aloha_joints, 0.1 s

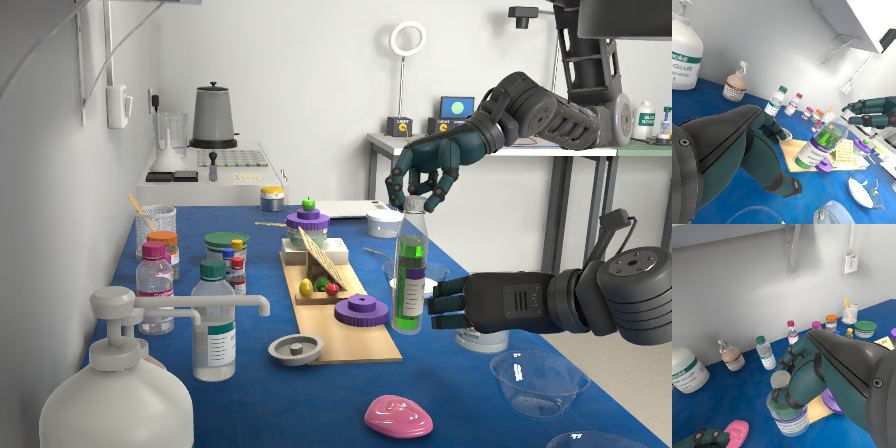R joints -27 14 -43 132 -41 -56 97, 338 -2 230, 38 59 -71, 84 -54 1, 23, tips 16 26 124, 24 64 126, 5 65 125, -10 43 55. L joints -34 44 -18 112 127 -19 -38, 295 136 140, -2 -90 -44, -100 3 -1, 66, tips 15 -6 125, 21 -87 125, 4 -87 125, -12 -88 122. Torso joints 493. Base. Camera 584 889 433, -15 -96 -25, -99 14 3
[-0.596, 0.766, -0.316, 1.951, 2.222, -0.337, -0.658, 0.69, 0.015, -0.006, 0.125, 0.021, -0.087, 0.125, 0.004, -0.087, 0.125, -0.012, -0.088, 0.122, -0.475, 0.245, -0.750, 2.300, -0.715, -0.977, 1.693, 0.24, 0.016, 0.026, 0.124, 0.024, 0.064, 0.126, 0.005, 0.065, 0.125, -0.010, 0.043, 0.055, 0.493, 0.000, 0.000, 0.000]

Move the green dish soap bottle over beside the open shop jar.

[-0.593, 0.765, -0.318, 1.950, 2.221, -0.336, -0.658, 0.69, 0.015, -0.006, 0.125, 0.021, -0.087, 0.125, 0.004, -0.088, 0.125, -0.013, -0.088, 0.122, -0.570, 0.215, -0.839, 2.242, -0.940, -0.945, 1.842, 0.09, 0.019, 0.049, 0.117, 0.022, 0.053, 0.122, 0.005, 0.056, 0.121, -0.010, 0.042, 0.056, 0.493, 0.000, 0.000, 0.000]
